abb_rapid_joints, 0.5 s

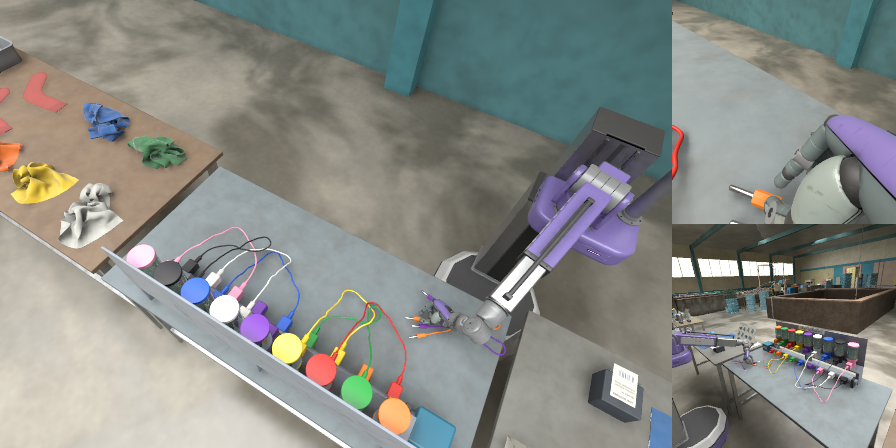R joints 13 72 158 -44 -84 159, 612 -292 33, 31 -44 -84, -87 -49 -7, 0, tips 15 35 121, 16 60 122, 6 36 85, -9 31 77, -18 32 69. Torso joints 704. Base. Camera 1222 -362 1309, -50 -26 -83, -54 84 6
MoveAbsJ [13.2,71.6,158.1,-43.9,-83.5,159.3], vmax, fine, tool0;
g_MoveTo 0.0;
Set_thumb [15.4,34.5,120.7];
Set_index [16.0,60.1,121.9];
Set_middle [6.3,35.9,85.2];
Set_ring [-8.5,31.3,77.2];
Set_little [-18.0,31.9,69.4];
Set_torso [703.6];
Set_base [0.0,0.0,0.0];

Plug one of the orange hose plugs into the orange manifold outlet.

MoveAbsJ [13.6,69.9,172.0,-44.9,-82.3,160.8], vmax, fine, tool0;
g_MoveTo 6.3;
Set_thumb [14.8,29.5,122.0];
Set_index [14.8,65.8,123.1];
Set_middle [6.5,35.9,86.6];
Set_ring [-8.6,31.2,78.5];
Set_little [-17.5,32.0,69.7];
Set_base [0.0,0.2,0.0];
